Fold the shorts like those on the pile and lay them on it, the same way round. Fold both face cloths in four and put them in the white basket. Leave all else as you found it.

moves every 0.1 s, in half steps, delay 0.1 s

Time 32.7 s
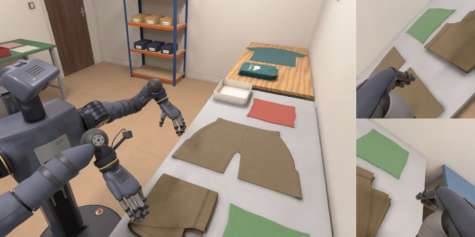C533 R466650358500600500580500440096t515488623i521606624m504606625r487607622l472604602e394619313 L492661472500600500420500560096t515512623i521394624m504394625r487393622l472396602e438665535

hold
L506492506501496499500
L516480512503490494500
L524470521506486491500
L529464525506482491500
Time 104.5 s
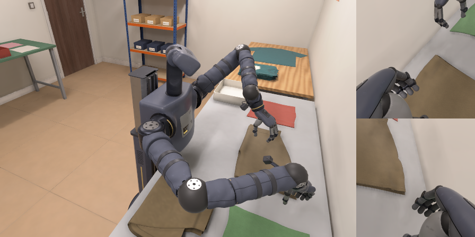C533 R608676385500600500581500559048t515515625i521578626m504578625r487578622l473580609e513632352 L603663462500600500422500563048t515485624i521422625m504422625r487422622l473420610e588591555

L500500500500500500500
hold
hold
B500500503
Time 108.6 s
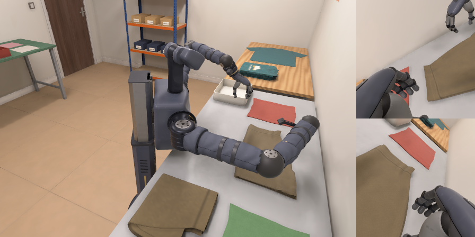C533 R641676462500600500540500592048t515515625i521578626m504578625r487578622l473580609e577632384 L592646541503600495402504519048t515485624i521422625m504422625r487422622l473420610e517604614

L467462540493510496500
L461464540491512494500
L457464542493514493500
L454466542491516492500
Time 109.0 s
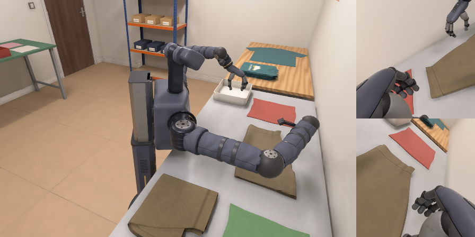C533 R641676462500600500540500592048t515515625i521578626m504578625r487578622l473580609e577632384 L584638549507599488404510526048t515485624i521422625m504422625r487422622l473420610e505617621

L450468540490520490500
L445472539491522489500
L457486536490512493500
L482508527483494506500
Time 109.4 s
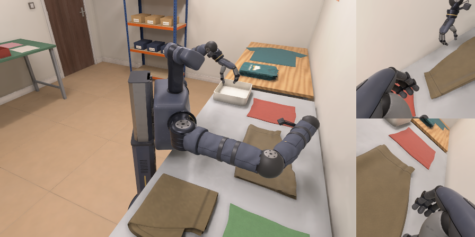C533 R641676462500600500540500592048t515515625i521578626m504578625r487578622l473580609e577632384 L573631558513597480410520538048t515485624i521422625m504422625r487422622l473420610e496635623

L500522520479482516500
Re500498500 L509526514479478519500e503536500
L510528510476478519500e511538497
L511526503476480519500e516542498
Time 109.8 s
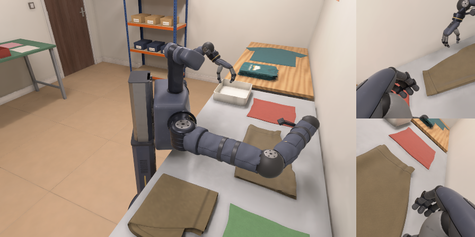C533 R641676462500600500540500592048t515515625i521578626m504578625r487578622l473580609e577632384 L573636561507594467404515524048t515485624i521422625m504422625r487422622l473420610e496643623

L511528497478482520500e523540497
L513528490481484520500e525536497
L517528483481486520500e530532495
L517526477481488520500e535526492
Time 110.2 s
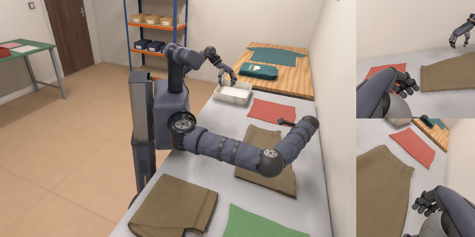C533 R641676462500600500540500592048t515515625i521578626m504578625r487578622l473580609e577632384 L575642559498588452401503510048t515485624i521422625m504422625r487422622l473420610e501651622

L517524471483490520500e541526492
L519522466486492520500e547522492
L519520460489494520500e555516489
L518518456492494520500
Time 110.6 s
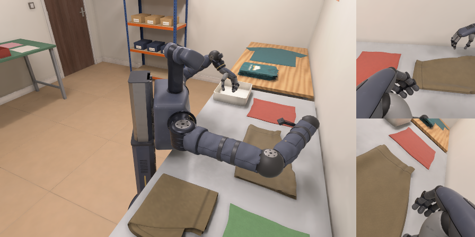C533 R641676462500600500540500592048t515515625i521578626m504578625r487578622l473580609e577632384 L579647552488580441401488503048t515485624i521422625m504422625r487422622l473420610e511656621

L515516453495494520500
L515516453499496518500e558496486
L515516450502496518500e558488486
L513514452506494517500e555480486
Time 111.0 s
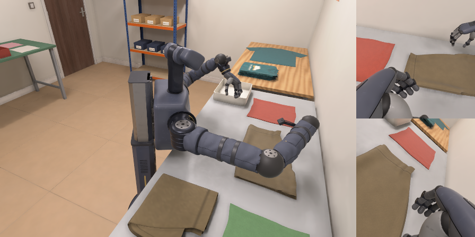C533 R641676462500600500540500592048t515515625i521578626m504578625r487578622l473580609e577632384 L582650542479576439404474500048t515485624i521422625m504422625r487422622l473420610e524655618

L511512452507494515500e552474486
L509512456510494513500e553470482
L508514460513494513500e549466484
L508514463517492511500e548456482
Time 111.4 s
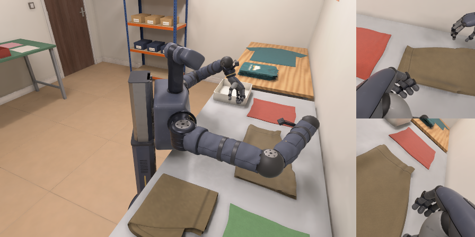C533 R641676462500600500540500592048t515515625i521578626m504578625r487578622l473580609e577632384 L584653532473577443407463494048t515485624i521422625m504422625r487422622l473420610e536649614

L508512469519490510500e545450479
L508512474521488507500e538450484
L507512482521486504500e535450481
Re500502500 L507510487523486502500e529446481
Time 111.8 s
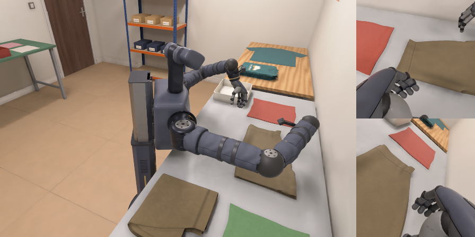C533 R641676462500600500540500592048t515515625i521578626m504578625r487578622l473580609e577632384 L586656526472583452411459481048t515485624i521422625m504422625r487422622l473420610e544638610

L508510494523486502500e524444481
L511508500523484500500e518442481
L510508504523482497500e514446483
L510504510524482495500e511442480
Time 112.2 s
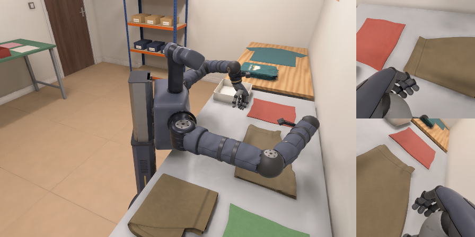C533 R641676462500600500540500592048t515515625i521578626m504578625r487578622l473580609e577632384 L588659526476590464415463464048t515485624i521422625m504422625r487422622l473420610e549626606

L512502514524482495500e508446483
L512500517521482495500e504448482
L512500520520482494500e500450483
L512496522520484491500e497450483
